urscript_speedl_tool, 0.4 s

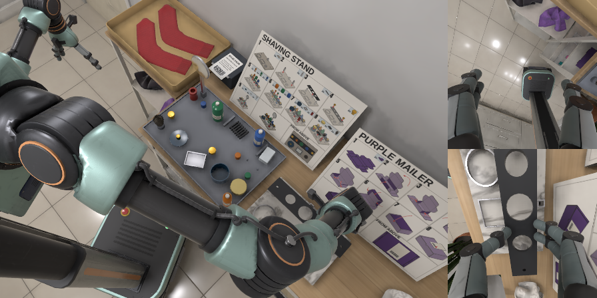R 271 914 183, -4 100 7, 73 -2 68, 37, tips 0 -27 145, 12 26 147, -12 27 146. L -511 843 726, 0 100 0, 94 0 -33, 126, tips 0 75 145, 12 -74 147, -12 -74 147. Base. Camera 1032, 0 91 41, 100 0 0

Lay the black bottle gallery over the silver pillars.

speedl(in_tool([-0.001, 0.002, 0.029, 0.01, 0.00, -0.02]), a=5) # right
rq_move(211) # right
set_thumb([0.000, 0.000, 0.000]) # right
set_index([0.000, 0.000, 0.000]) # right
set_middle([0.000, 0.000, 0.000]) # right
speedl(in_tool([0.000, 0.000, 0.000, 0.00, 0.00, 0.00]), a=5) # left
rq_move(0) # left
set_thumb([0.000, 0.000, 0.000]) # left
set_index([0.000, 0.000, 0.000]) # left
set_middle([0.000, 0.000, 0.000]) # left
set_base([0.000, 0.000, 0.000])
